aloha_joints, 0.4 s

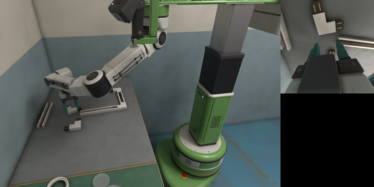R joints -40 68 98 84 -69 -81 19, 813 -66 60, 0 0 -100, -92 -40 0, 56. Torso joints 472. Base. Camera 562 894 718, -16 -84 -52, -98 18 0
[-0.701, 1.189, 1.704, 1.474, -1.199, -1.410, 0.335, 0.60, 0.472, 0.000, 0.000, 0.000]

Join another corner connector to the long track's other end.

[-0.703, 1.190, 1.704, 1.475, -1.199, -1.410, 0.336, 0.60, 0.472, 0.039, -0.057, -0.002]
